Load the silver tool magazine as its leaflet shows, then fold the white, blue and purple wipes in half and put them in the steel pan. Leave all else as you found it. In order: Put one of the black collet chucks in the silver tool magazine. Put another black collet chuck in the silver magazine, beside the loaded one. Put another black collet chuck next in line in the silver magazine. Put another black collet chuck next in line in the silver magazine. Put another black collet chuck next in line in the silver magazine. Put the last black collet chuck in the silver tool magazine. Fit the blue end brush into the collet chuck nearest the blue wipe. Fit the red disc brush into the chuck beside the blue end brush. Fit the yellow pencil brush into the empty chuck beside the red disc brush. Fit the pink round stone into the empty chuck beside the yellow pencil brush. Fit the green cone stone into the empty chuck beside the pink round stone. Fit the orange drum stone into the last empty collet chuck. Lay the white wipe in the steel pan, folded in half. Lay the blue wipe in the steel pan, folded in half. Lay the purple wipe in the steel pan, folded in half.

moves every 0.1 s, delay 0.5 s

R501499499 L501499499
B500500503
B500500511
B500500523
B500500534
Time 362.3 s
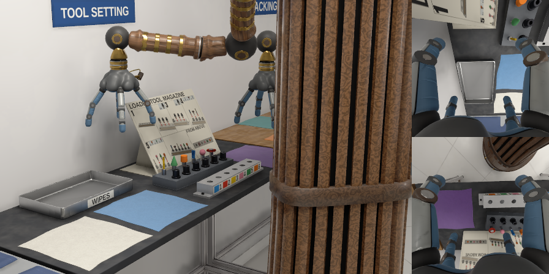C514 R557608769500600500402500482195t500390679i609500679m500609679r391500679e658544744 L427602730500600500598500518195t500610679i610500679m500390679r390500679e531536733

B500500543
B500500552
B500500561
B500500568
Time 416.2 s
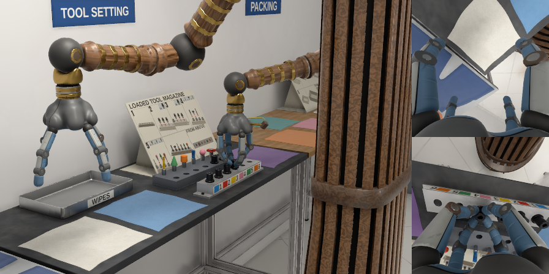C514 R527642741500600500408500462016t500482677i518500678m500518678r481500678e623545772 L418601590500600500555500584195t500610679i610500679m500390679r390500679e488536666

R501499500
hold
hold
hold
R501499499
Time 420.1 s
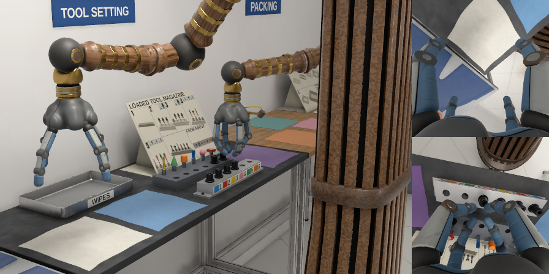C514 R522632747500600500408500462032t500474679i525500678m500526679r474500679e620543776 L418601590500600500555500584195t500610679i610500679m500390679r390500679e488536666

R486500518
R488504515
R491510512
R496514507
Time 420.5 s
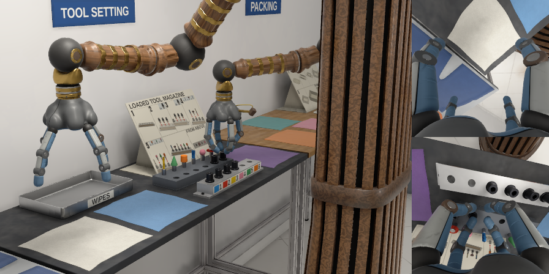C514 R515633756500600500408500462032t500474679i525500678m500526679r474500679e615544776 L418601590500600500555500584195t500610679i610500679m500390679r390500679e488536666

R499515502
R501514499
R501512499
R501510499
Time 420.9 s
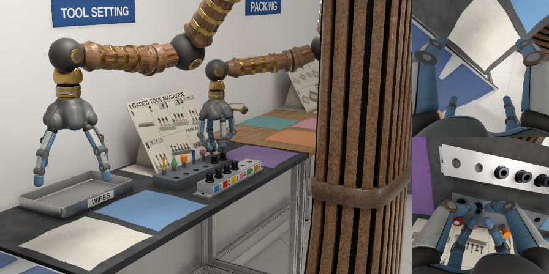C514 R510634763500600500408500462032t500474679i525500678m500526679r474500679e611543777 L418601590500600500555500584195t500610679i610500679m500390679r390500679e488536666

R501507499
R501503499
hold
hold
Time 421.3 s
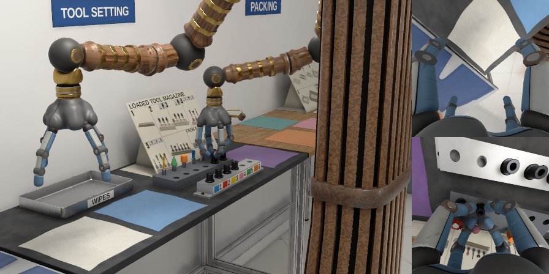C514 R509640765500600500408500462032t500474679i525500678m500526679r474500679e609544776 L418601590500600500555500584195t500610679i610500679m500390679r390500679e488536666

Rt500504500i498500501m500497500r503500500
Rt500505500i496500501m500495500r505500500
Rt500505500r505500500
Rt500505500i494500500m500495500r505500500
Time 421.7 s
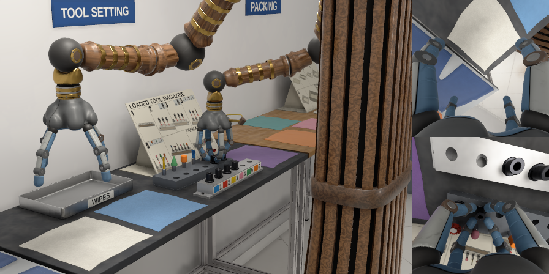C514 R509644764500600500408500462032t500474679i525500678m500526679r474500679e609545775 L418602590500600500555500584195t500610679i610500679m500390679r390500679e488536666

Rt500505500i494500500m500495500r505500500
Rt500501500i494500500m500499500r501500500
Rt500506496i491500495m500491495r509500495
Rt500516490i477500485m500477486r523500486
Rt500524485i467500476m500467477r534500477
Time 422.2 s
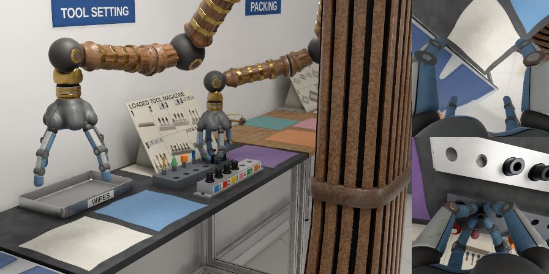C514 R509644764500600500408500462024t500478679i523500679m500522679r478500679e609545775 L418601590500600500555500584195t500610679i610500679m500390679r390500679e488536666

hold
Rm500467478r533500477
Rt500522486i468501477r533499477
Rt500523485i467501476m500466477r534499476
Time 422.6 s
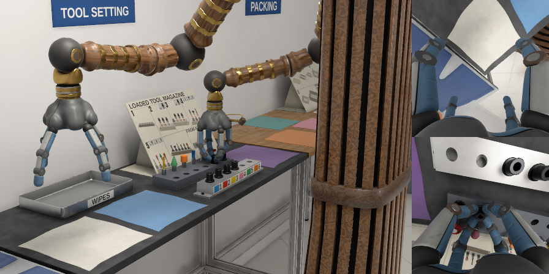C514 R509644764500600500408500462019t500481679i519500680m499520679r480500679e609545775 L418602590500600500555500584195t500610679i610500679m500390679r390500679e488536666

Ri466501476m499466476
Rt500524485i466501475m499465476r535499475
Rt500524484i465501474m499464475r536499474
R501496499i464502474
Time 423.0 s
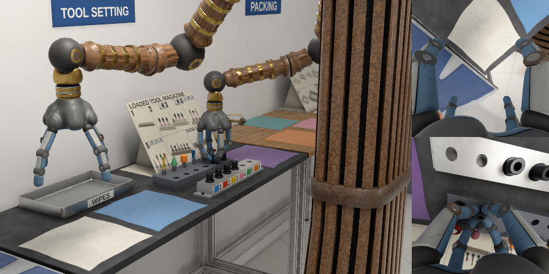C514 R509644764500600500408500462017t500483678i518499678m500519678r481501678e609545775 L418601590500600500555500584195t500610679i610500679m500390679r390500679e488536666

R501492499
R501488500
R501486500
R501483499
R501481499
R504481498
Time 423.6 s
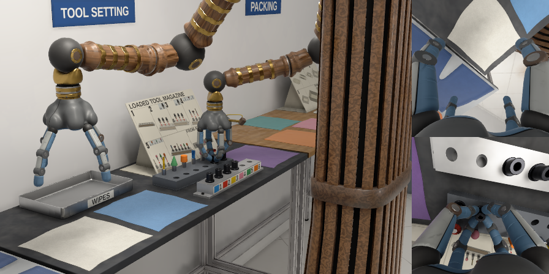C514 R509643764500600500408500462016t500483678i518500678m500519678r481501678e609545775 L418602590500600500555500584195t500610679i610500679m500390679r390500679e488536666

R508483496
R515489494
R520495492
R523498490
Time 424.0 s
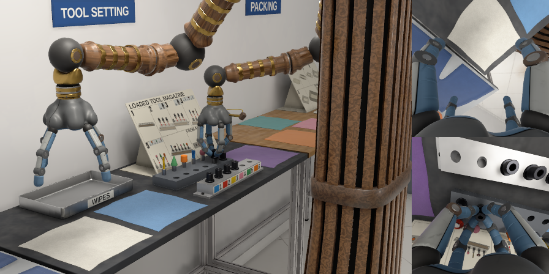C514 R509638764500600500408500462016t500483678i518500678m500519678r481501678e610544776 L418601590500600500555500584195t500610679i610500679m500390679r390500679e488536666

R523499490
R522500490
R522500490i464503473m498464474r536498474
R521499490
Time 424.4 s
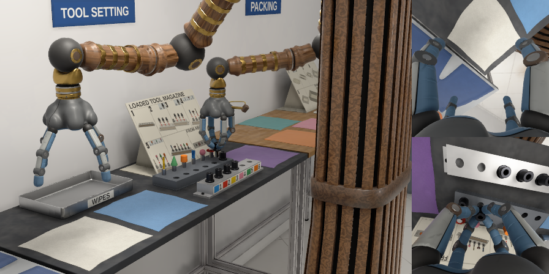C514 R512631763500600501408500462016t500483678i518500678m500519678r481501678e614542778 L418602590500600500555500584195t500610679i610500679m500390679r390500679e488536666

R520499491
R519499492
R517500492
R513503494
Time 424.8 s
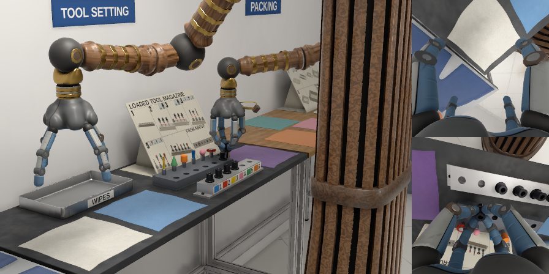C514 R522631759499600501408500462016t500483678i518500678m500519678r481501678e623541778 L418601590500600500555500584195t500610679i610500679m500390679r390500679e488536666

R509506495
R506507497e502503496
R503505499
R501502499
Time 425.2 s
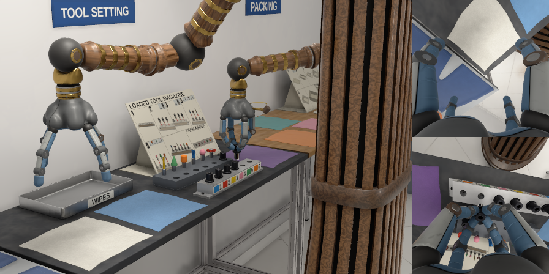C514 R531631755499600501407500462016t500483678i518500678m500519678r481500678e632538778 L418601590500600500555500584195t500610679i610500679m500390679r390500679e488536666

hold
hold
hold
R500500499
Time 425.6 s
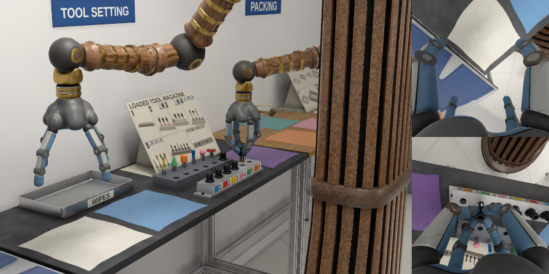C514 R535634753500600500408500462016t500483678i518500678m500519678r481500678e633538777 L418601590500600500555500584195t500610679i610500679m500390679r390500679e488536666

R500502499
R500504499
R500504499
R500504499
R501504499
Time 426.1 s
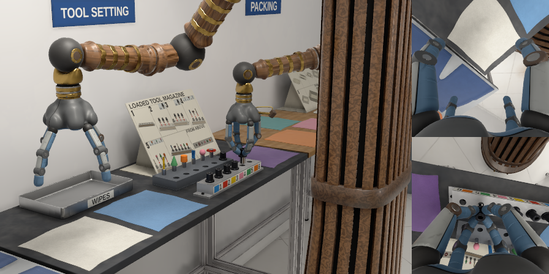C514 R535635753500600500408500462016t500483678i518500678m500519678r481500678e633539777 L418601590500600500555500584195t500610679i610500679m500390679r390500679e488536666

R501504499
R501504499
R501504499
R501504499
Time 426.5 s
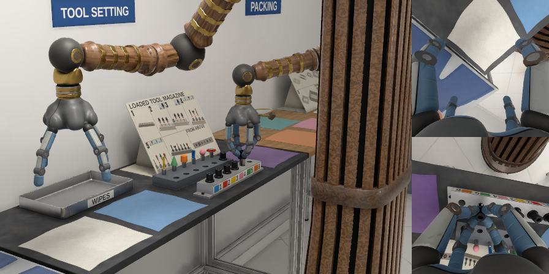C514 R534636753500600500408500462016t500483678i518500678m500519678r481500678e633539777 L418601590500600500555500584195t500610679i610500679m500390679r390500679e488536666

R500504499
R500504499
R501504499
R501504499
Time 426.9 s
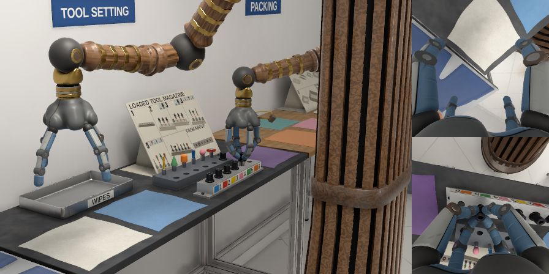C514 R535639753500600500408500462016t500483678i518500678m500519678r481500678e632540776 L418601590500600500555500584195t500610679i610500679m500390679r390500679e488536666

R501504499
R500504499
R500502499
hold
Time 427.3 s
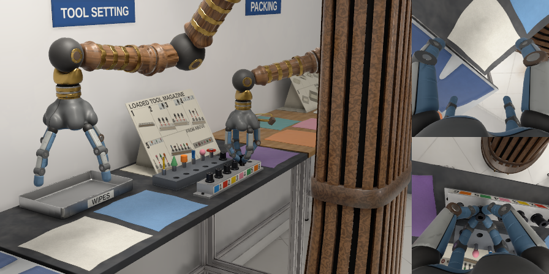C514 R534641753500600500408500462016t500483678i518500678m500519678r481500678e632540776 L418601590500600500555500584195t500610679i610500679m500390679r390500679e488536666

hold
R500499499
hold
hold
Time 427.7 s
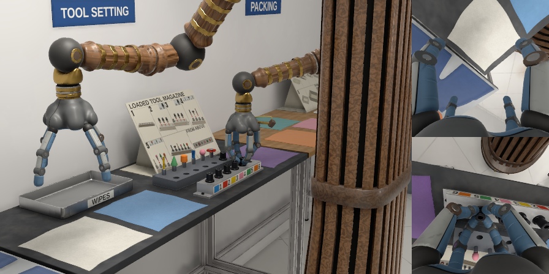C514 R534643753500600500408500462016t500483678i518500678m500519678r481500678e631541775 L418601590500600500555500584195t500610679i610500679m500390679r390500679e488536666

hold
R501499499
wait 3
Rt499521487i468502477m498467478r534498477
Rt500510495i484501491m499484491r516499491
Rt500499500i500500501m500500501r500500501
Ri501500500m500501500r499500500
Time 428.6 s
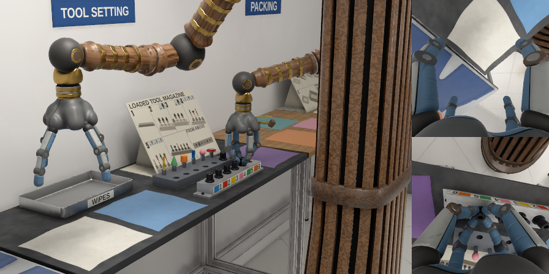C514 R534643753500600500408500462017t500482678i518500678m499519678r481500678e631541775 L418601590500600500555500584195t500610679i610500679m500390679r390500679e488536666

Rt500499499i501500499m500501499r499500499
Rt500499499i501501499m500502499r499500499
Rt500497499i503501499m500503499r497500499
Rt500494500i507500500m500506500r494500500
Ri506500500m500505501
Rt500496501m500503501r497500501
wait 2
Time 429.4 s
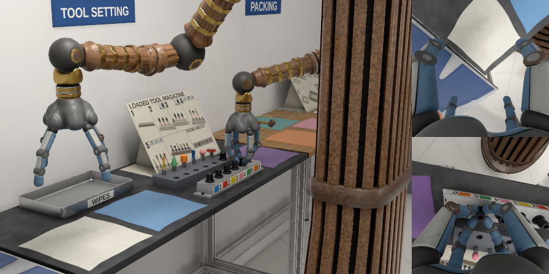C514 R534643753500600500408500462023t500479678i521500679m500522678r478500679e631541775 L418601590500600500555500584195t500610679i610500679m500390679r390500679e488536666

R500498500
R501495500
R501491499
R501488499
R500485499
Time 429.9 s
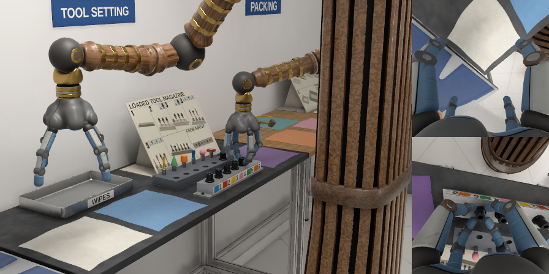C514 R534643753500600500408500462034t500473679i527500679m500527679r473500679e631541775 L418601590500600500555500584195t500610679i610500679m500390679r390500679e488536666

R500483500
R497485504500502500500
R492488510500504500500
R489493514500505500500
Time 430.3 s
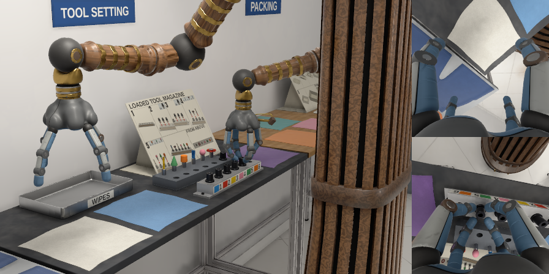C514 R534640753500600500408500462034t500473679i527500679m500527679r473500679e632540776 L418601590500600500555500584195t500610679i610500679m500390679r390500679e488536666

R487497517500506500500
R486499518500506500500e489507496
R485500518500506500500
R485500518500507500500
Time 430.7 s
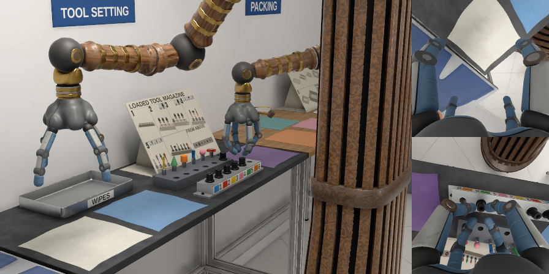C514 R533633755500600500406500465034t500473679i527500679m500527679r473500679e632539778 L418601590500600500555500584195t500610679i610500679m500390679r390500679e488536666

R486499519500507500500
R486499518501506501500
R486500517501506501500
R488504515501504500500
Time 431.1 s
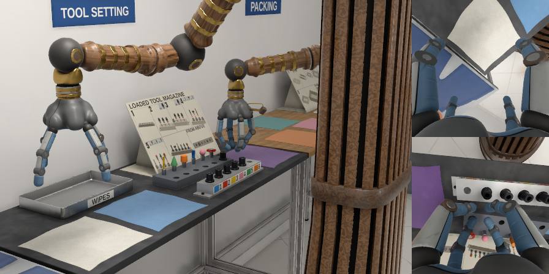C514 R526633764500600500404500473034t500473679i527500679m500527679r473500679e628541777 L418602590500600500555500584195t500610679i610500679m500390679r390500679e488537666

R491509512501502500500
R495514506
R499516501
R501514499
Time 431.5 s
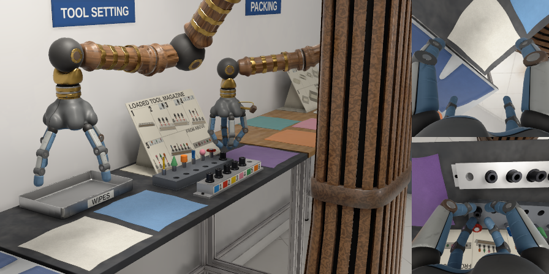C514 R521633771500600500402500482034t500473679i527500679m500527679r473500679e624542776 L418601590500600500555500584195t500610679i610500679m500390679r390500679e488537666

R502512499
R501509499
R501507499
hold
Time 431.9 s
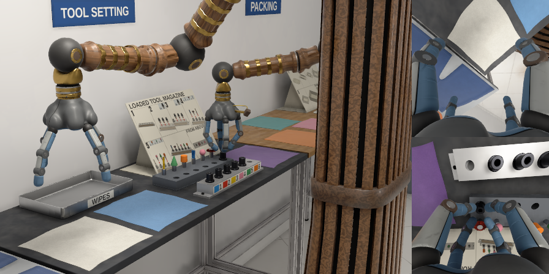C514 R517639776500600500401500485034t500473679i527500679m500527679r473500679e618544775 L418602590500600500555500584195t500610679i610500679m500390679r390500679e488537666

hold
hold
hold
Rt500502500i498500500m500497500r503500500
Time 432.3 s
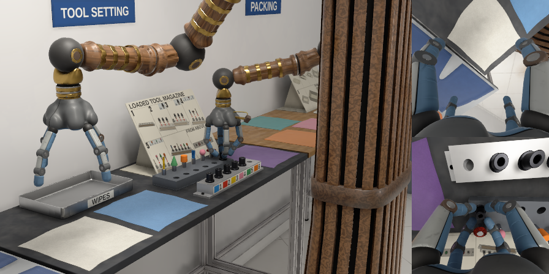C514 R517643776500600500401500485034t500473679i527500679m500527679r473500679e618545774 L418601590500600500555500584195t500610679i610500679m500390679r390500679e488537666

Rt500504500i496500500m500495500r505500500
R500500499t500505500i496500500r506500500
Rt500505500i495500500m500495500r506500500
Rt500505500i495500500m500495500r506500500
Rt500505500i495500500m500495500r503500499
Rt500499500i495500500m500494500r501500499
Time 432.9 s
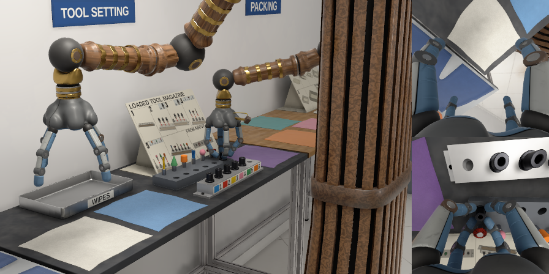C514 R517643776500600500401500485030t500475679i525500679m500525679r475500679e618545774 L418601590500600500555500584195t500610679i610500679m500390679r390500679e488537666

Rt500505497i493500496m500492496r510499495
Rt500515492i480500488m500479487r524499487
Rt500521488i474500482m500473481r530500481
Rr528500482
